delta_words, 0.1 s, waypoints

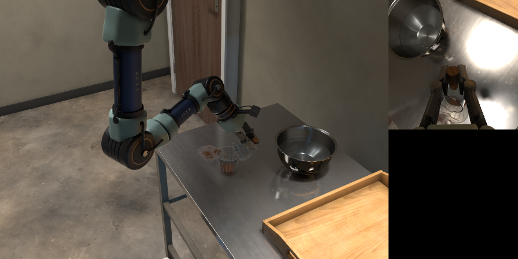R 161 736 975, 59 81 -3, -41 27 -87, 15. Base. Camera 896, -2 57 82, 100 3 0

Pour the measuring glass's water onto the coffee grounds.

R left 1 away 1 tipnear 1 tipright 1 close 14 B500500500
